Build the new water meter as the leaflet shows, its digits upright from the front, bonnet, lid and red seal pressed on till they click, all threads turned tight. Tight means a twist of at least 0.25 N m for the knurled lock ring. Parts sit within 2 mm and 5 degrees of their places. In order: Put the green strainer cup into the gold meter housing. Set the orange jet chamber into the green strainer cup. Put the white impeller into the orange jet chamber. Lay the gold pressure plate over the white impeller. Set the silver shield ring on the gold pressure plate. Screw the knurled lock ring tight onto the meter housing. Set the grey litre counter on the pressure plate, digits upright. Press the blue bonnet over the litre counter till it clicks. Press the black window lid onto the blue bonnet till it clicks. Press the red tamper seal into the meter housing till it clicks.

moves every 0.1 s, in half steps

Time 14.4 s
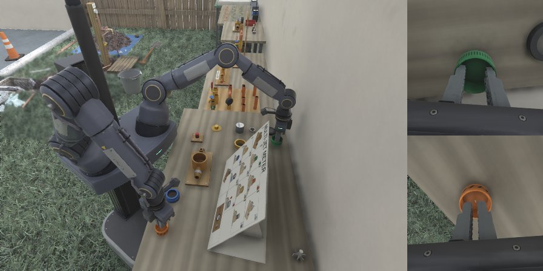C541 R462694355500600500580500441007e426567365 L588693463500600500533500594026e523594484

L454406483500524500500
L438410475500532500500
L427422473500538500500
L419432469500546500500
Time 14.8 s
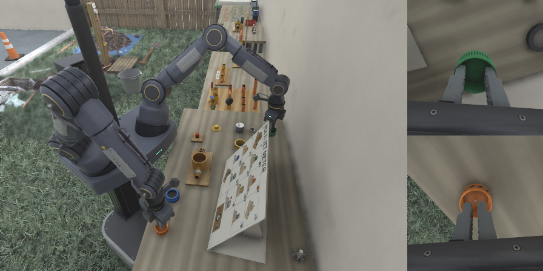C541 R462694355500600500580500441007e426567365 L574672458501600500557500582026e512578486

L415442470501552502500
L410448466501560502500
L408454467501566502500
L407462465500568500500
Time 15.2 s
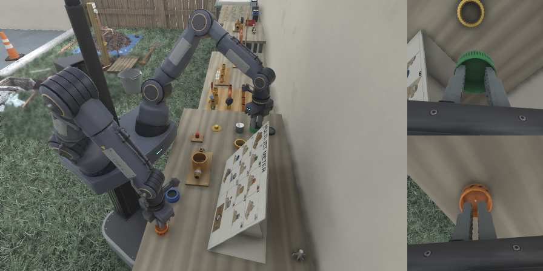C541 R462694355500600500580500441007e426567365 L554662450500600501588499547026e499567490

L405468466500572500500
L403474463500574503500
L404480465500574503500
L401488464500572500500
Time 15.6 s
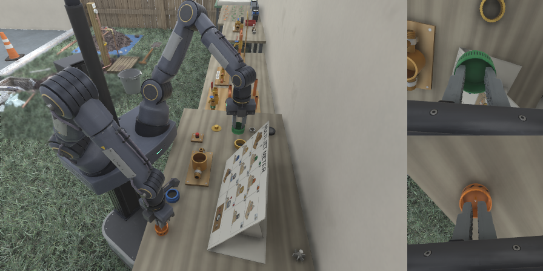C541 R462694355500600500580500441007e426567365 L536657444500600500600500500026e489560494

L400494463500568500500
L400502463501562502500
L397512462501558502500
L401526464498548501500
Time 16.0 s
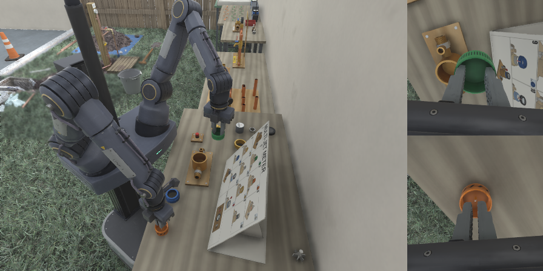C541 R462694355500600500580500441007e426567365 L515658436501600501589500454026e484558494

L407542465498540501500
L420560470498534501500e539516468
L438572478500526500500
L459576487500520500500
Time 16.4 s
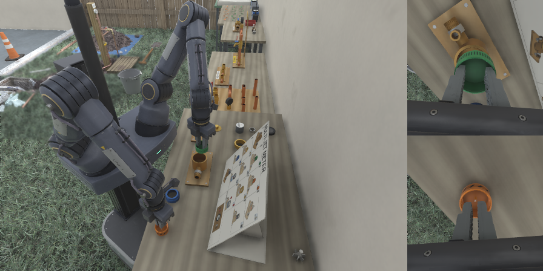C541 R462694355500600500580500441007e426567365 L496673429501600501572500431026e491560487

L478566493498514501500
L490538500498508501500
hold
L498498501500500500500
